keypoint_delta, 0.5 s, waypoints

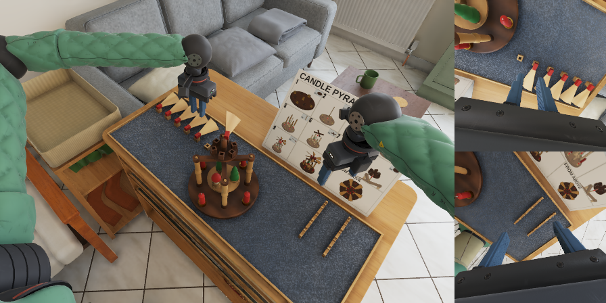R 285 578 377, 0 100 0, 95 0 30, 80. L -84 629 654, -3 100 -4, -83 -1 56, 24. Camera 1566, 1 79 61, 100 -2 0

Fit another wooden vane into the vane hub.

R500500500 L488609524500501501493500491
